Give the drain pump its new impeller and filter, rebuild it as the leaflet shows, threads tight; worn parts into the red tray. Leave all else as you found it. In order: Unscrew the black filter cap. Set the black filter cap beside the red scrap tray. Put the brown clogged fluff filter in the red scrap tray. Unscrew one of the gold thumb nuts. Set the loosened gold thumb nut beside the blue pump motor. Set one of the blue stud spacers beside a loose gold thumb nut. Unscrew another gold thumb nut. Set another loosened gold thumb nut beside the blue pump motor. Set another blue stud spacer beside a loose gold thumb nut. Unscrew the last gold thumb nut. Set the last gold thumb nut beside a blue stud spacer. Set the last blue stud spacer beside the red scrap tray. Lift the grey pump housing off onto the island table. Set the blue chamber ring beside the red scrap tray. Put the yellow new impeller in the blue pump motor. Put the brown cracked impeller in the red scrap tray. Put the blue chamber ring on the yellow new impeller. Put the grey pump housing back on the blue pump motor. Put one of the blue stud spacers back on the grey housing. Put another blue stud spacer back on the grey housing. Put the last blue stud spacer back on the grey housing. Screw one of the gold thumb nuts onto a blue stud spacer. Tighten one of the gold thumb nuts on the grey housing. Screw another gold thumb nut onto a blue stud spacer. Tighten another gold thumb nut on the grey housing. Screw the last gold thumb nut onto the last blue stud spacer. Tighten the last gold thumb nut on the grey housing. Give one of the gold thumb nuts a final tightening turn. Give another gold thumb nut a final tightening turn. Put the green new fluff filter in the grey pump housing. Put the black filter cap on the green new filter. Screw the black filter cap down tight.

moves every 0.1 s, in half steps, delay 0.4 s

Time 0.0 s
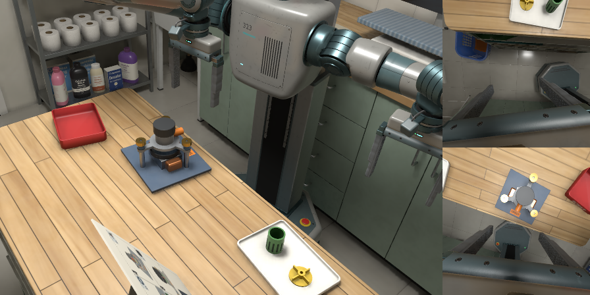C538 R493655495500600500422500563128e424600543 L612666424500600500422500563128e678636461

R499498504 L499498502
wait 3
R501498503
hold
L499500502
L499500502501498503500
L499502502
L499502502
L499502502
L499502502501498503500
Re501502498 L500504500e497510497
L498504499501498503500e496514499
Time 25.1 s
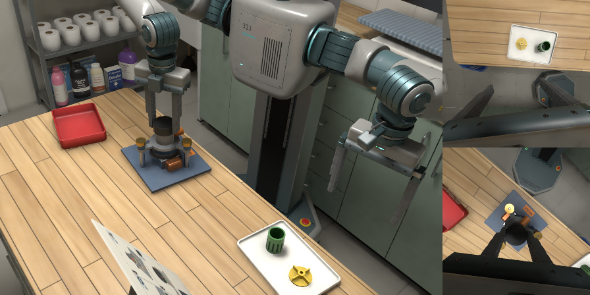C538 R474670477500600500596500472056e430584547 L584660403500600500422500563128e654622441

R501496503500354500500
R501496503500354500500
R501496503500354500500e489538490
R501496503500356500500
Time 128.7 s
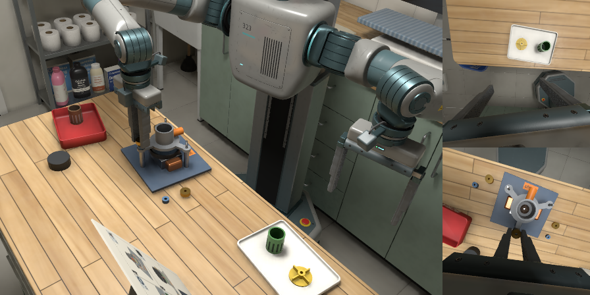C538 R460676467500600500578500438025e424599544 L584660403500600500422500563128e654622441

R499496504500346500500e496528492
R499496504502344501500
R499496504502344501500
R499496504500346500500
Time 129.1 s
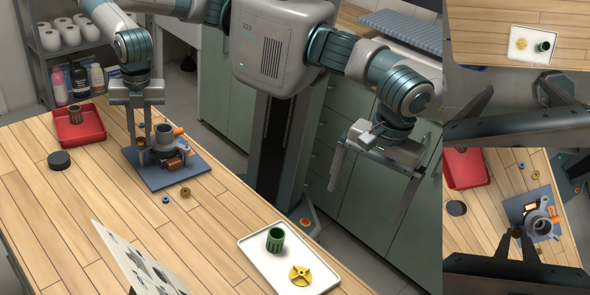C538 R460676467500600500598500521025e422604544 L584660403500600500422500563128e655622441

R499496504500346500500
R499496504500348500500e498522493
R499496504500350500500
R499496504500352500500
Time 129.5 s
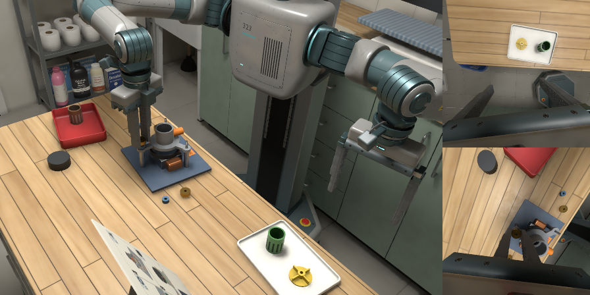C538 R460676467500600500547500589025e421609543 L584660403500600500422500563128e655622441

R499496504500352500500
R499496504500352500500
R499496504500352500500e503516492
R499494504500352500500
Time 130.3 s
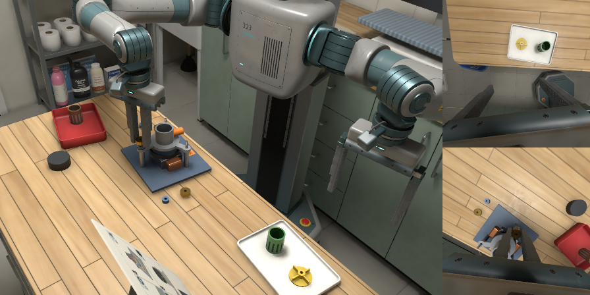C538 R460676468500600500407500536025e419616542 L584660403500600500422500563128e654622441

hold
hold
R501498504
R501494504
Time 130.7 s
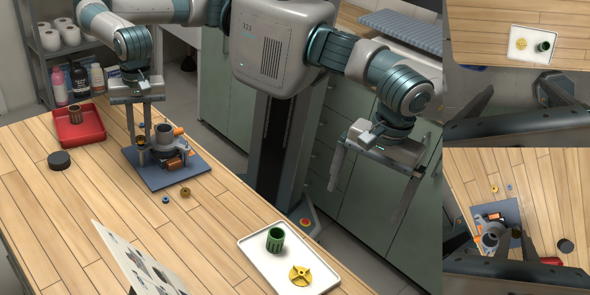C538 R460674467500600500404500473025e419618542 L584659403500600500422500563128e654622441

R501480503499504502500
R502466494500510500500
R504470461500536500500
R506490424500564500500
R507522395499586502500
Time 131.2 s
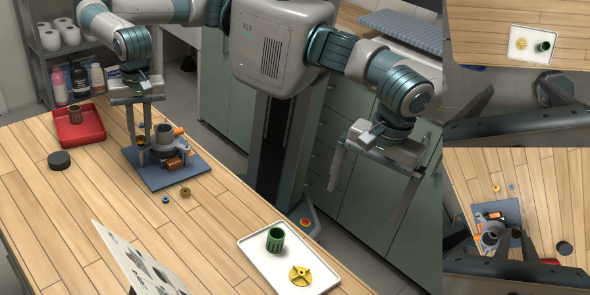C538 R460674468500600500404500471025e419618542 L584660403500600500422500563128e654622441

R511550386497596501500
R509572389497600503500
R508586399497602503500
R506592418497596503500
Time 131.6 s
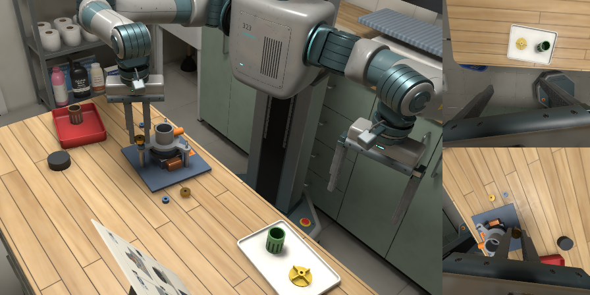C538 R460671460501600501400501493025e423615538 L584659403500600500422500563128e654622441

R504592436497586501500
R503578459496566501500
R501560479497546501500
R500540494497526501500
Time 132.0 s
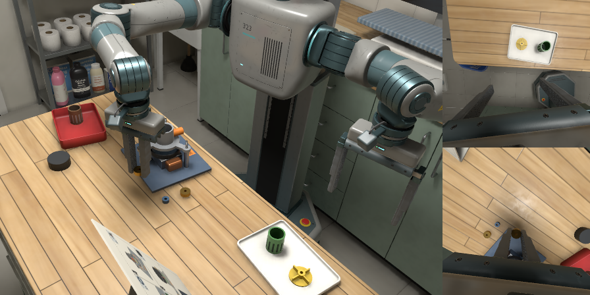C538 R462682442500600502412499547025e436620524 L584660403500600500422500563128e654622441

R500528500
hold
R499508502500502500500
hold
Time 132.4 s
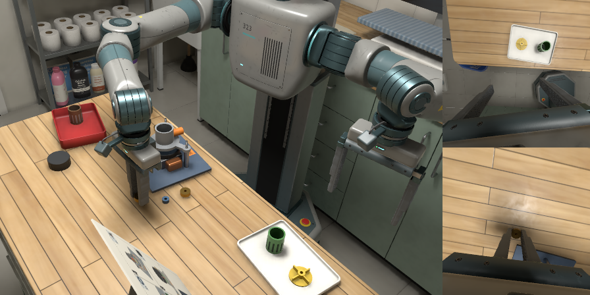C538 R463695435500600501435499576025e442627518 L584660403500600500422500563128e654622441

hold
hold
R501500503500500500513
hold
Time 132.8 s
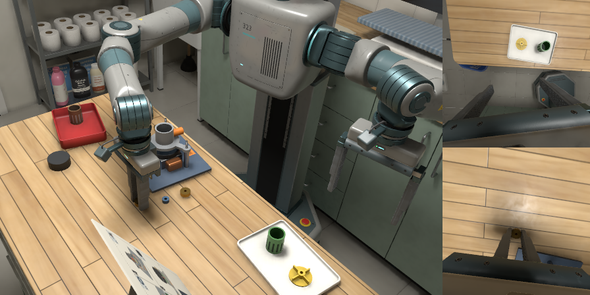C538 R463698435499600500437499578025e443629518 L584659403500600500422500563128e654622441

hold
hold
R499486504
R499466504
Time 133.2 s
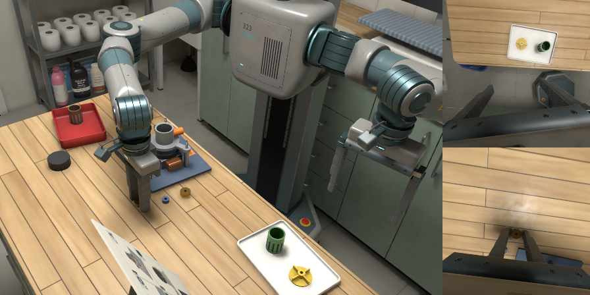C538 R463698435499600501437499578038e443630517 L584659403500600500422500563128e654622441

R497434514e498460506
R498402533e483440520
R494382561498500499491
R493378590
R491388615
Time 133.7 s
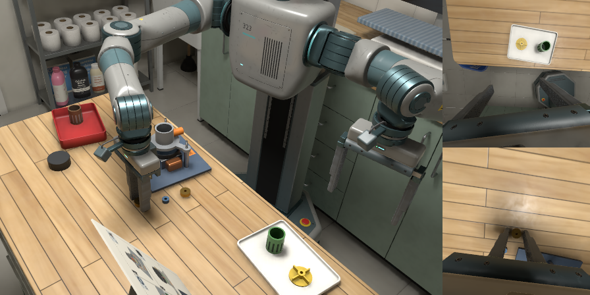C538 R463697435499600501437499578038e443629517 L584660403500600500422500563128e654622441

R490402632
R491426630
R492454613
R495482585
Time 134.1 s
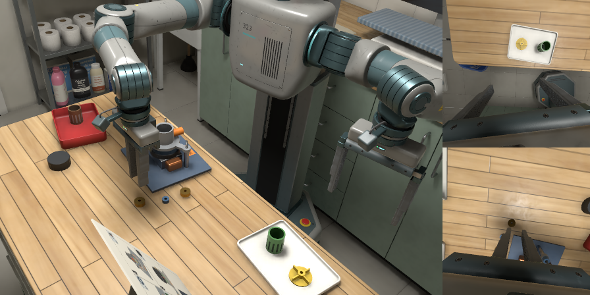C538 R462680442499600500437500578029e437618524 L584660403500600500422500563128e654622441

R496502549
R499510523
hold
hold
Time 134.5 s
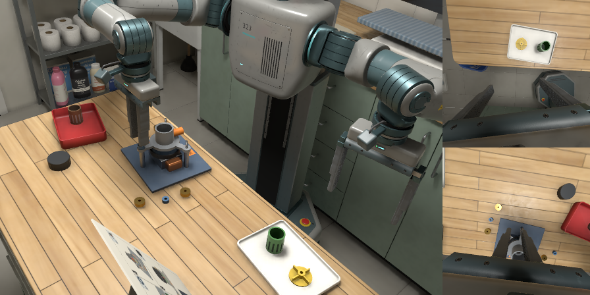C538 R461667462499600499437500578029e424610538 L584659403500600500422500563128e654622441

hold
hold
hold
hold
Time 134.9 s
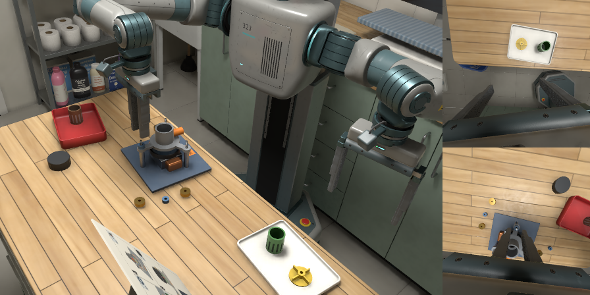C538 R460667467500600500437500578029e421611542 L584660403500600500422500563128e654622441

hold
R499518502
R499538504
R499556504
R499558504
R499544502
R499528502
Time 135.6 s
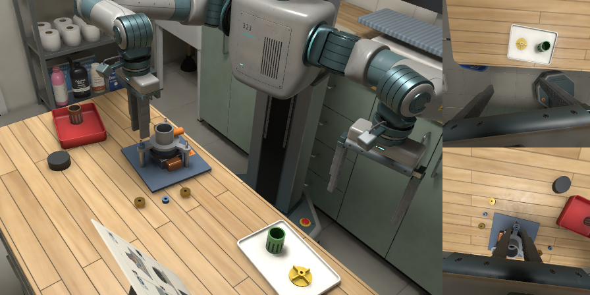C538 R460668467500600500437500578029e421611542 L584659403500600500422500563128e654622441

R499512502
hold
hold
R501498504500500500471
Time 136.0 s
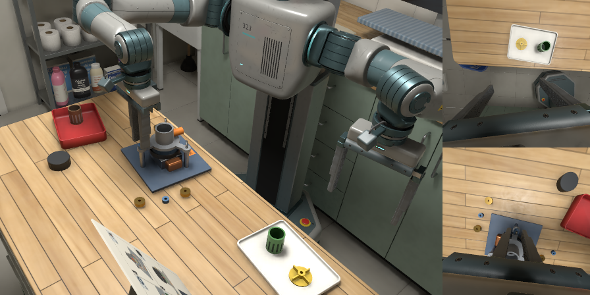C538 R460677467500600500437500578029e419616542 L584659403500600500422500563128e654622441

hold
hold
hold
R499496502
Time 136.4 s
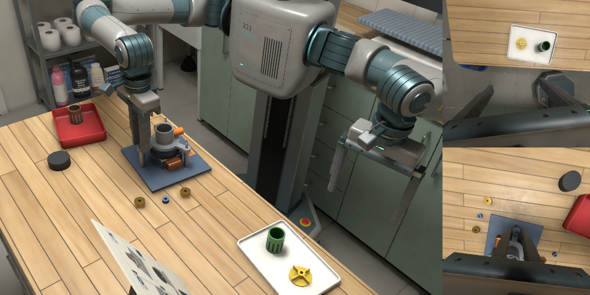C538 R460679467500600500437500578029e419617542 L584659403500600500422500563128e654622441

R499482502
R499464502
R499442504e509464499
R491434508
R463454523
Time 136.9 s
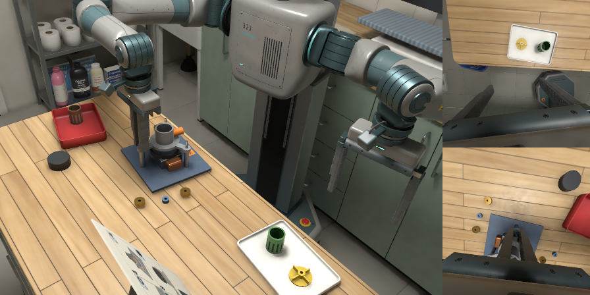C538 R460679467500600500437500578017e419617542 L584659403500600500422500563128e654622441

R428486539
R403528552
R394556558
R401580556
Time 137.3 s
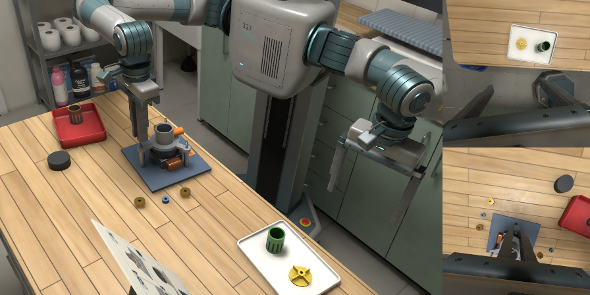C538 R459670468500600500437500578017e420613542 L584659403500600500422500563128e654622441

R412590551
R425596542
R441594533
R461578523
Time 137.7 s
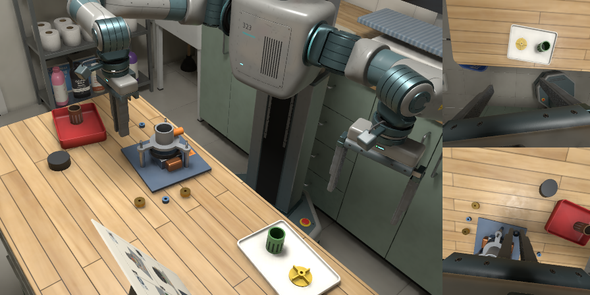C538 R445674475500600500437500578017e413615552 L584659403500600500422500563128e654622441

R479560514e492530512
R491540508e497520503
R497528503e501510496
Le496496499
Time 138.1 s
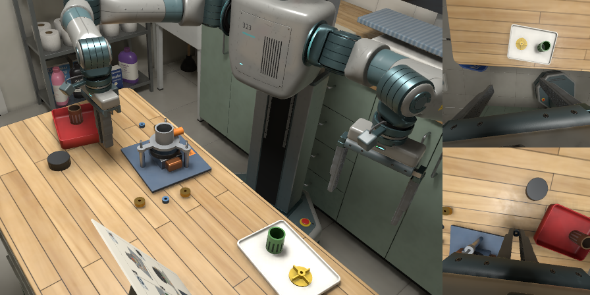C538 R433690482500600500437500578017e406624562 L584659403500600500422500563128e655622441

R499508504
hold
hold
hold
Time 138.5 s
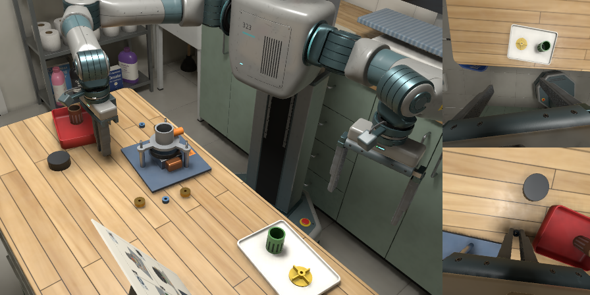C538 R431697483500600500437500578017e405628564 L584660403500600500422500563128e655622441

hold
hold
hold
R500500500
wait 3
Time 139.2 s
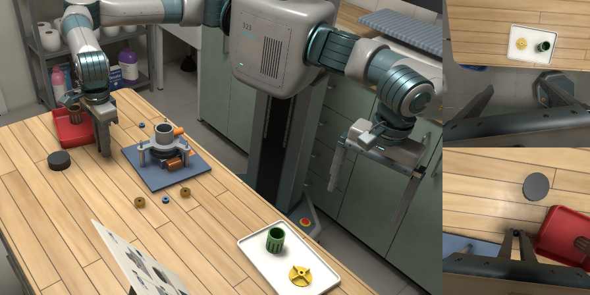C538 R431698483500600500437500578017e405628564 L584659403500600500422500563128e655621441

hold
R501500503500500500512
hold
hold
R499498504
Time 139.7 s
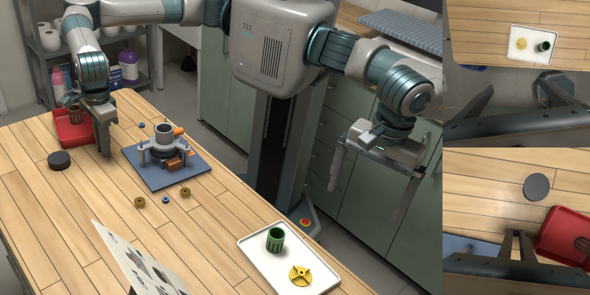C538 R431698482500600500437500578017e405628564 L584659403500600500422500563128e655621441

R499488504
R499470504
R501446503500500500535
R504422501
R522402499500502500500
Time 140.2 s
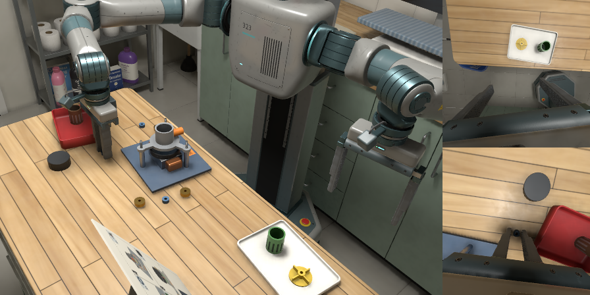C538 R431698482500600500437499578029e405628563 L584660403500600500422500563128e655621441

R550386496500506500500
R583382492500508500500
R611388488500508500500
R633406485500506500500
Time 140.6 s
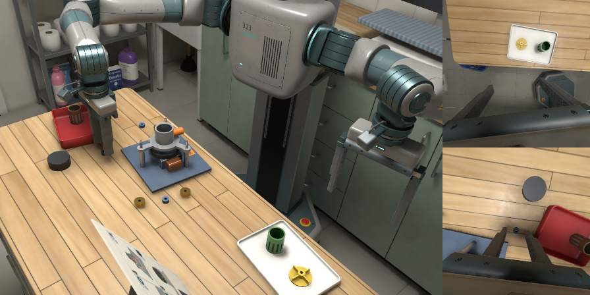C538 R431691482500600500437500578064e405625564 L584659403500600500422500563128e655621441

R646426485500506500500
R646452485500506500500e558454427
R635480486501506498500
R604504490501506498500
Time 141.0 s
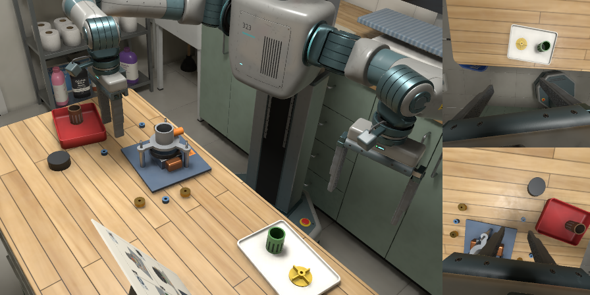C538 R442673481500600500440500580064e409615559 L584659403500600500422500563128e655621441

R568518493
R536522499
R515520501
R506512502
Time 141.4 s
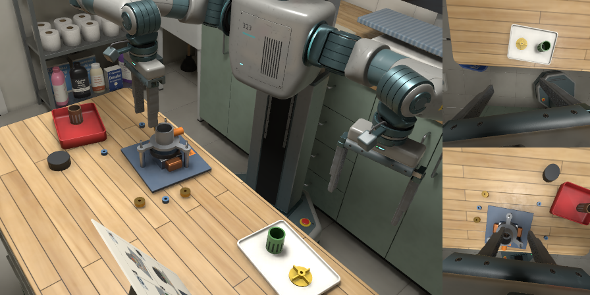C538 R465664478499600500443499582064e418606548 L584660403500600500422500563128e655621441

R501506503
hold
hold
hold
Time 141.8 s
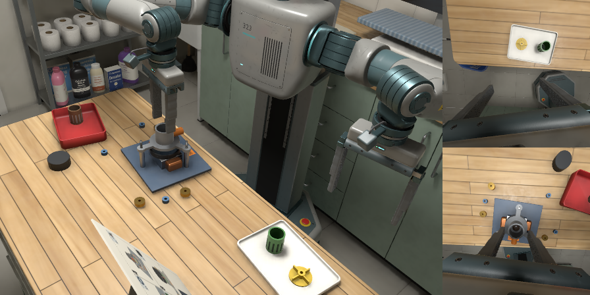C538 R474667477499600501445499583064e421607543 L584659403500600500422500563128e654621441

hold
hold
hold
R501526504
R501550504
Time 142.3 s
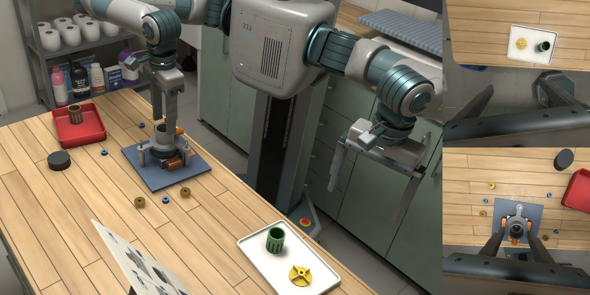C538 R474668477500600500445500583064e421608543 L584659403500600500422500563128e655621441

R499556504
R499538504
hold
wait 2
R499498502500500500460
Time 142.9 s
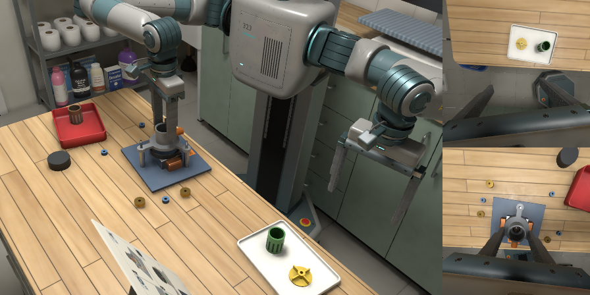C538 R474674477500600500445499583064e420612542 L584659403500600500422500563128e655621441

R499498502500500500460
R499498502500500500460
R499498502498500499490
R499496504498500499490
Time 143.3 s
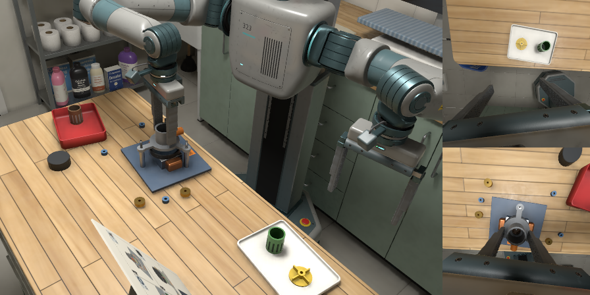C538 R474676477500600500445500583064e420613542 L584659403500600500422500563128e655621441

R501482504500500500490
R501462504
R499438502
R496422499
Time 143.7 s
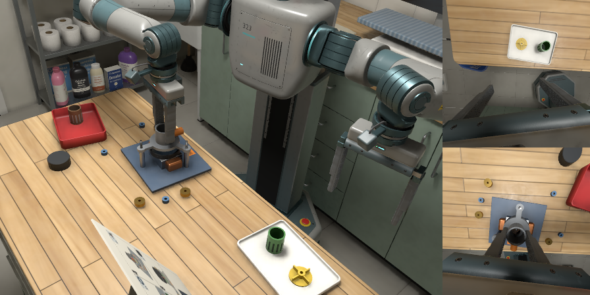C538 R474676477500600500445500583048e420613542 L584659403500600500422500563128e655621441

R473412487
R447414470
R415440451e508476501
R394474439
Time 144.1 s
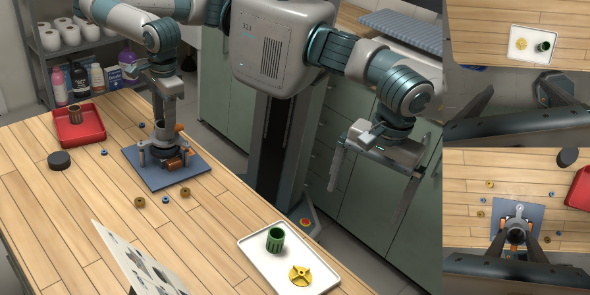C538 R474672477500600500445500583048e421610542 L584660403500600500422500563128e655621441

R385514432
R385544434
R394570439
R403586444
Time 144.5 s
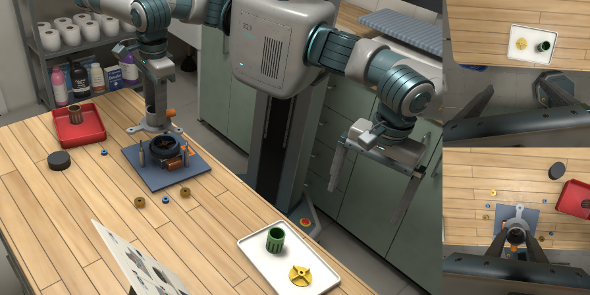C538 R467658473500600501444500583048e422604543 L584659403500600500422500563128e655621441

R418604454
R435614461
R456610475
R472596484
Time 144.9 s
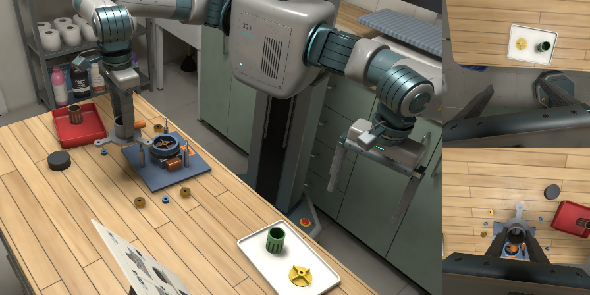C538 R449663461501600501445500583048e422609541 L584660403500600500422500563128e655621441

R485576495
R494558500
R497538501
R499524502
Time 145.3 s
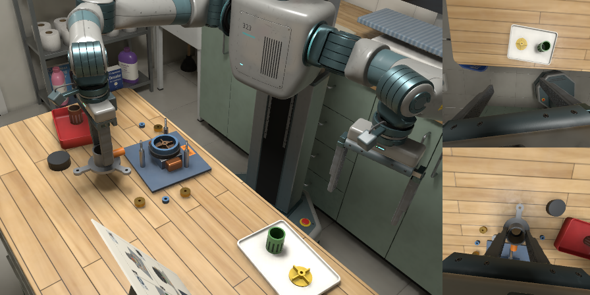C538 R438680454500600501445499583048e422619537 L584660403500600500422500563128e655621441

R499512504
hold
hold
hold
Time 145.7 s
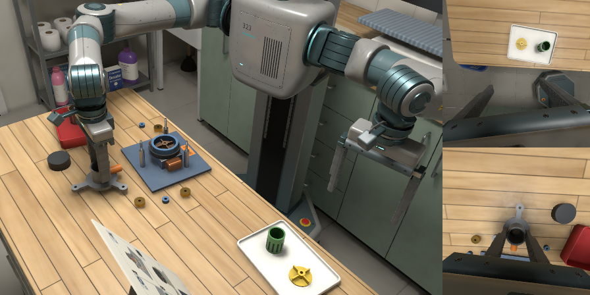C538 R436692453500600501445499583048e422626537 L584659403500600500422500563128e655621441

hold
R501500503500500500516
hold
hold
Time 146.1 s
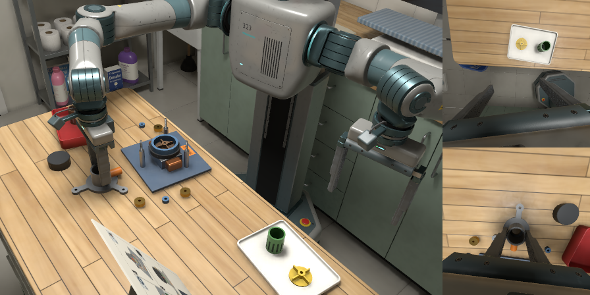C538 R436693453500600500445500583048e422627537 L584659403500600500422500563128e655621441

hold
R499488502
R499470502
R504446506
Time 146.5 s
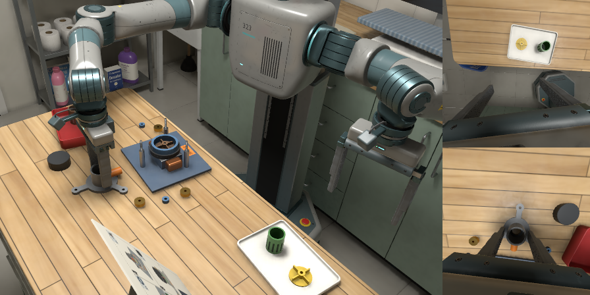C538 R436693453500600500445500583064e422627537 L584660403500600500422500563128e655621441

R513424513
R537416527500500500522
R571414547
R601426565e492450525
R620440578
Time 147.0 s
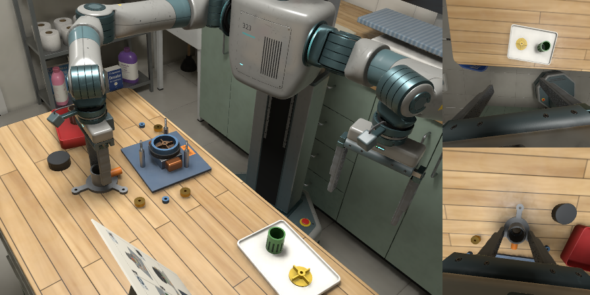C538 R436690453500600500445500583064e422625537 L584660403500600500422500563128e655621441

R626456584
R628468585
R615480574
R592492560
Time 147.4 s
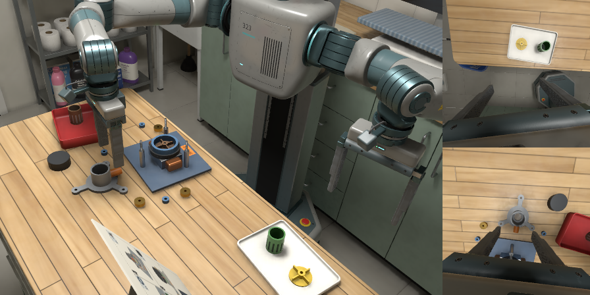C538 R445677458499600500445500583086e421617540 L584660403500600500422500563128e655621441

R566502543
R541508528
R523508518
hold
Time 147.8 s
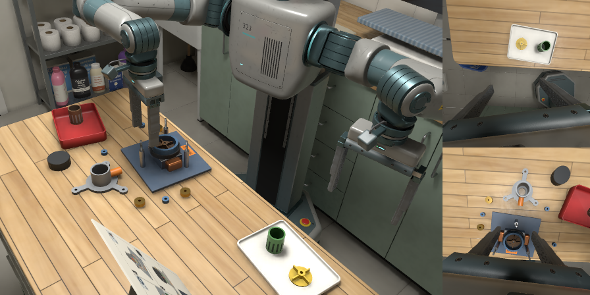C538 R465671471499600500445500583086e420611543 L584659403500600500422500563128e655621441

R504502506
hold
hold
hold
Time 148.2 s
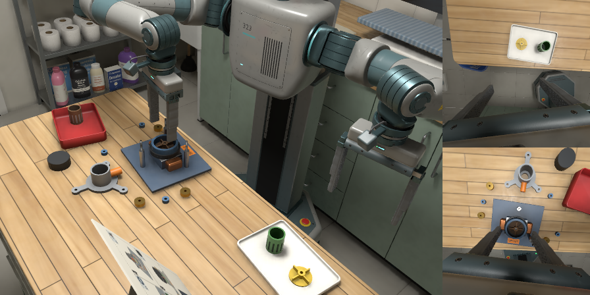C538 R473671477499600500445499583086e421611542 L584660403500600500422500563128e654621441

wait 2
R499520502
R499540502498500499500
R499560504e492532499
R499562504
R501548504
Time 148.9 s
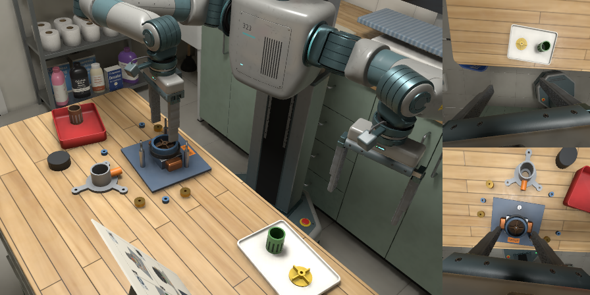C538 R474672477500600501445499583086e421611542 L584659403500600500422500563128e655621441

R501530503
R501512503
hold
hold
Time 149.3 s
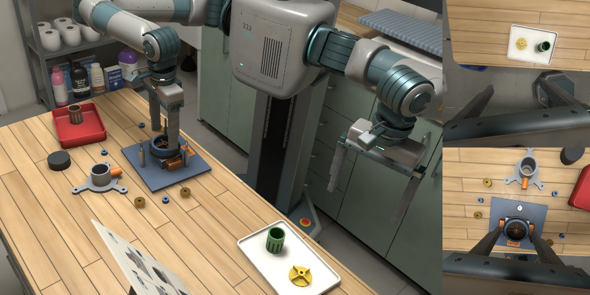C538 R474680477500600500445500583086e419615542 L584659403500600500422500563128e655621441

R499498504500500500460
R499498502500500500460
R499498502500500500460
R499498502500500500490
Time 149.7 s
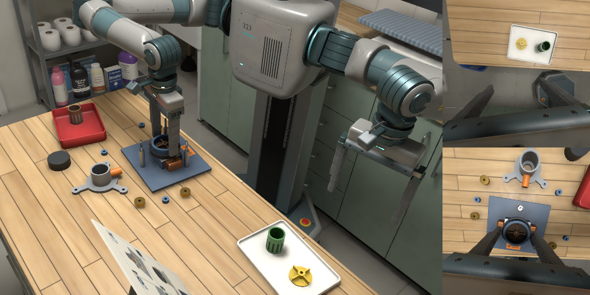C538 R474684477500600500445500583086e419617542 L584660403500600500422500563128e655621441

R501496504500500500490
R501480504500500500490
R499460504
R492430510
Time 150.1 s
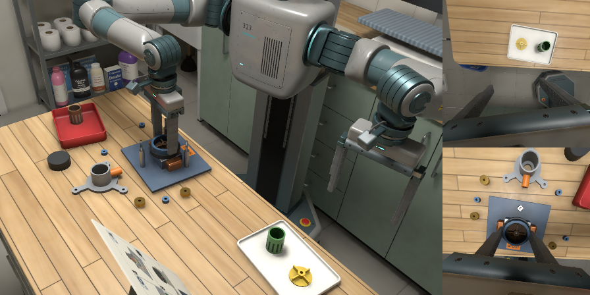C538 R474684477500600500445500583071e419617542 L584659403500600500422500563128e655621441

R484410522
R464412551
R443432578
R424468601e441490603
R417498611e437508614
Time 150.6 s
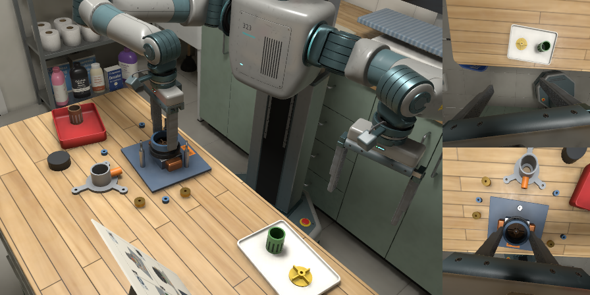C538 R474679477500600500445500583071e419615542 L584660403500600500422500563128e655621441

R414522613e437524620
R417538610e444534616
R420552606e448546620
R421560604e456546620
